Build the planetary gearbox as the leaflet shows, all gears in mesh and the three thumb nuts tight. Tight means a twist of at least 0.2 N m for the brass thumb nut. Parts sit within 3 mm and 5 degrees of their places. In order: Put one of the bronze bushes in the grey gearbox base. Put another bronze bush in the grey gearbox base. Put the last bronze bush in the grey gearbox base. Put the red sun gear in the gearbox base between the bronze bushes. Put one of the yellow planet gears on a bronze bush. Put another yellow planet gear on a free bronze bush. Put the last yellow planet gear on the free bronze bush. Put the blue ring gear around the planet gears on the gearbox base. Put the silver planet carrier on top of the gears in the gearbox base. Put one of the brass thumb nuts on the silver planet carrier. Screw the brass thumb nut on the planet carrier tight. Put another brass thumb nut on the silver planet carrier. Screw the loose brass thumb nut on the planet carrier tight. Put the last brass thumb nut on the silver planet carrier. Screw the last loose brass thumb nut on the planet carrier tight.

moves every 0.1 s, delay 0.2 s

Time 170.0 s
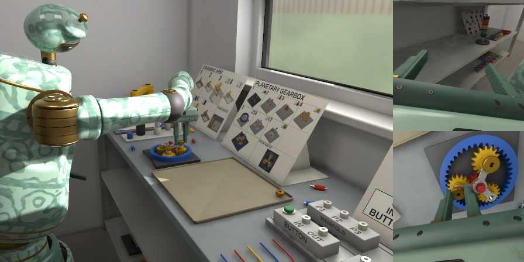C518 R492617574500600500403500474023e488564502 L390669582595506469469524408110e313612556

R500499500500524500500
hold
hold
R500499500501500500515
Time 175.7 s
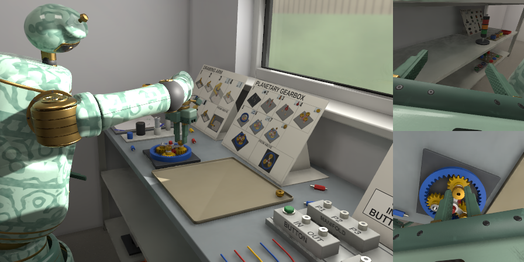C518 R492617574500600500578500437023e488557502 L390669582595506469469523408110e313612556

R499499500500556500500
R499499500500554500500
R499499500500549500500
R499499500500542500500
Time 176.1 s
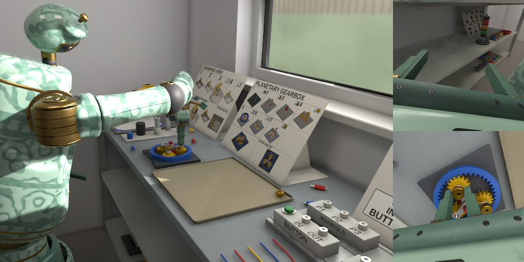C518 R493617574500600500509500400023e488559502 L390669582595506469469524408110e313612556

R499499500500526500500e500506498
hold
hold
hold
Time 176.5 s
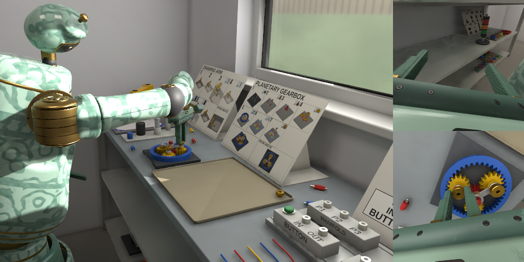C518 R492617574500600499453499412023e488561502 L390669582595506469469524408110e313612556

hold
R499499500500520500500
R499499500500536500500
R499499500500529500500
hold
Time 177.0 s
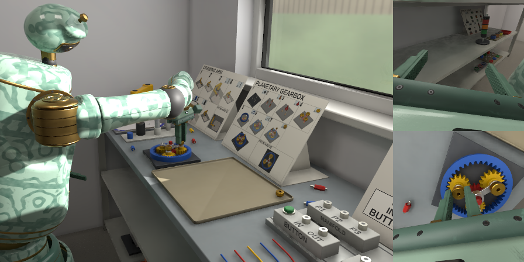C518 R492617574500600499444499417023e488561502 L390669582595506469469524408110e313612556

R500499499
hold
R500499499500501500500
hold
R500499499500511500500
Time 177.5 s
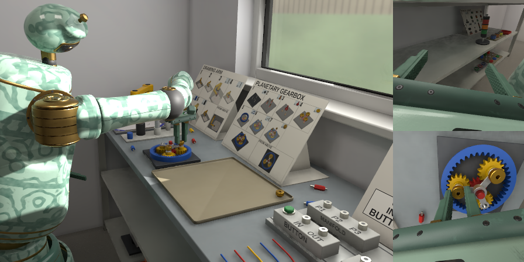C518 R492617574500600500425499434023e488562502 L390669582595506469469523408110e313612556

R500499499500530500500
R500499499500533500500
R499499500500519500500
hold
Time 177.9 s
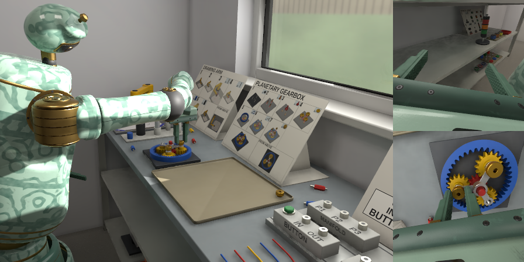C518 R492617574500600500414499449024e488563502 L390669582595506469469524408110e313612556

hold
R499499500500519500500
R499499500500536500500
R500499499500529500500
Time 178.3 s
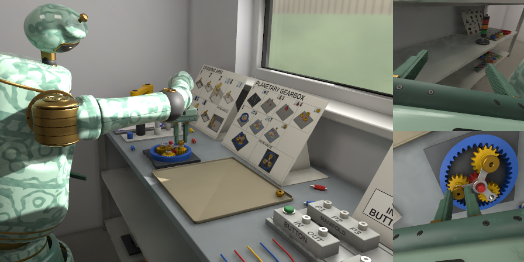C518 R492617574500600499406499466023e488563502 L390669582595506469469524408110e313612556

hold
hold
hold
R499500500500520500500
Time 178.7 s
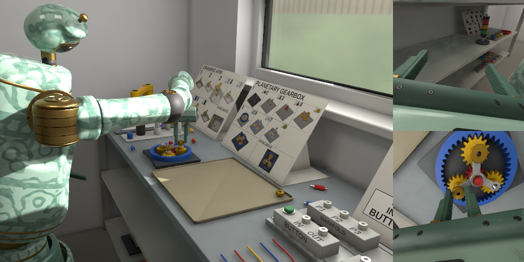C518 R492617574500600500400500498023e488564502 L390669582595506469469524408110e313612556

R499500500500536500500
R500500500500529500500
hold
hold
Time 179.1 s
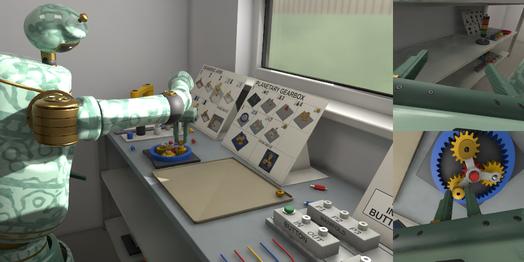C518 R492617574500600499404500528023e488565502 L390669582595506469469524408110e313612556

hold
R499500499500501500515
R499500499500501500510
R500499500
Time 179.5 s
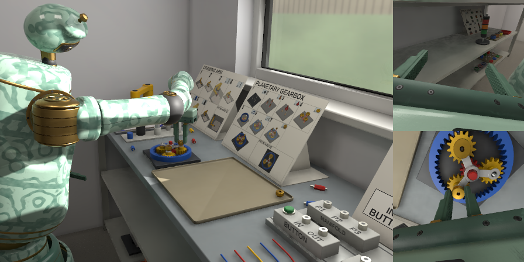C518 R492617574500600499405500532023e487566502 L390669582595506469469524408110e313612556

R500499500
R500499500501487500500
R500499500501465500500
R500499500500449500500
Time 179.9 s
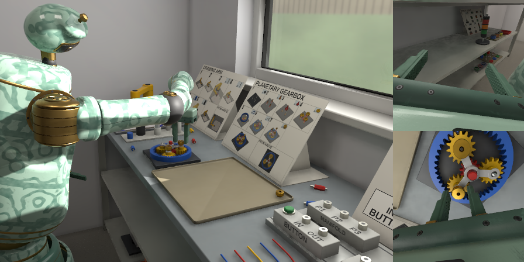C518 R492617574500600499406500533033e487566502 L390669582595506469469524408110e313612556

R499499500500443500500
R499500499500442500500
R500499499500442500500e500496500
R500499500500442500500
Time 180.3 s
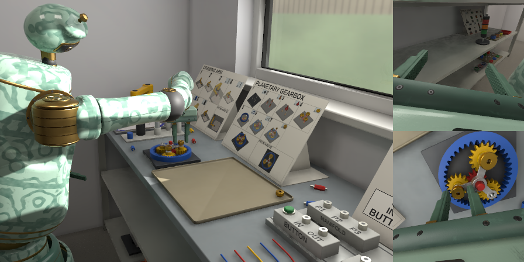C518 R492617574499600500408499461033e488563502 L390669582595506469469524408110e313612556

R499500500500442500500
R500500500500442499500
R500499500500442500500
R500499500500455500500
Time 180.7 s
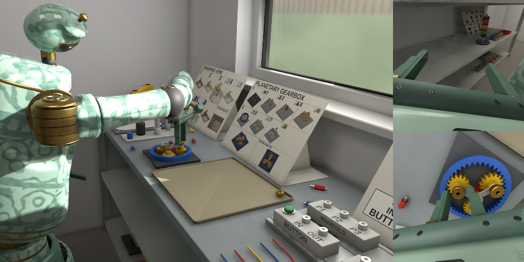C518 R492617574499600500468499405033e488561502 L390669582595506469469524408110e313612556

R500499499500477500500
R500499499
hold
hold
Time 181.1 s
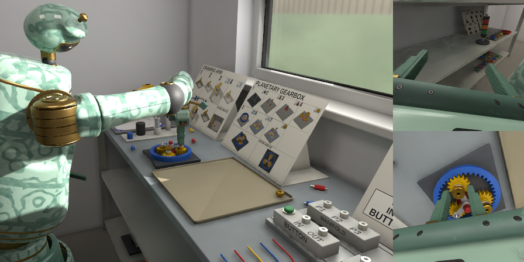C518 R492617574499600500519500402033e488559502 L390669582595506469469524408110e313612556

R500499500500500500467
hold
hold
hold
R500500500500512500500
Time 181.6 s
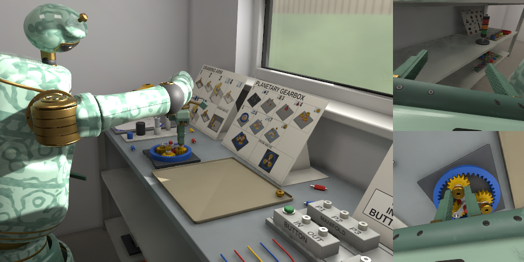C518 R492617574499600499519500402023e488559502 L390669582595506469469524408110e313612556

R500500500500533500500
R499500500500547500500
R499500500500547500500
R500500500500534500500
